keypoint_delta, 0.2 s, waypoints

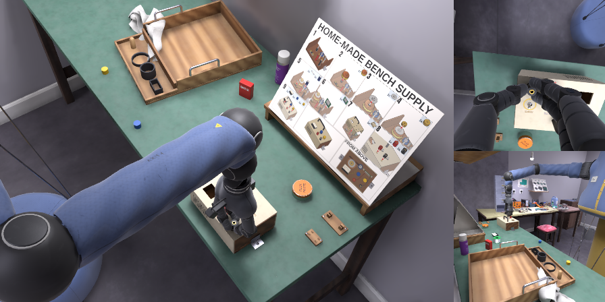R 18 1058 559, -1 100 0, -62 0 78, 3, tips 0 -14 176, 15 9 177, -15 15 178. Base. Camera 1159, 0 80 59, 100 0 0

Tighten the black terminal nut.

R498500501485499500517500500t500508497i500496498m500494497 B500500500
